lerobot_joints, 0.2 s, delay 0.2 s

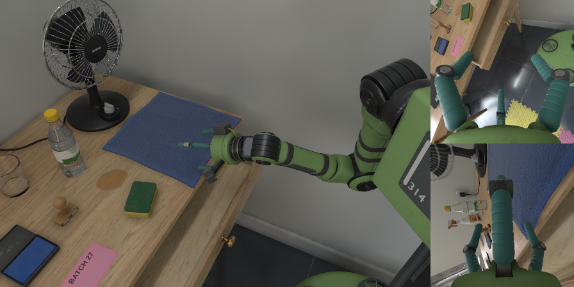R joints -17 5 22 130 -23 -62 82, 396 -476 825, 59 -68 -44, -73 -21 -65, 102. L joints 30 35 -20 119 89 -88 141, 412 67 928, 1 -77 -64, -100 1 -3, 102. Torso joints 666. Camera 561 197 1523, -23 -67 -70, -95 32 0
{"right_j1.pos": -16.8, "right_j2.pos": 5.2, "right_j3.pos": 21.8, "right_j4.pos": 130.5, "right_j5.pos": -23.1, "right_j6.pos": -62.2, "right_j7.pos": 81.7, "right_grip.pos": 100, "left_j1.pos": 30.1, "left_j2.pos": 35.3, "left_j3.pos": -20.2, "left_j4.pos": 118.9, "left_j5.pos": 88.7, "left_j6.pos": -88.4, "left_j7.pos": 141.4, "left_grip.pos": 100, "t1.pos": 666.4}

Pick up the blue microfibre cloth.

{"right_j1.pos": -4.8, "right_j2.pos": 10.5, "right_j3.pos": 36.2, "right_j4.pos": 117.2, "right_j5.pos": -6.1, "right_j6.pos": -63.9, "right_j7.pos": 89.7, "right_grip.pos": 100, "left_j1.pos": 30.2, "left_j2.pos": 35.3, "left_j3.pos": -20.3, "left_j4.pos": 118.9, "left_j5.pos": 88.7, "left_j6.pos": -88.4, "left_j7.pos": 141.4, "left_grip.pos": 100, "t1.pos": 666.5}
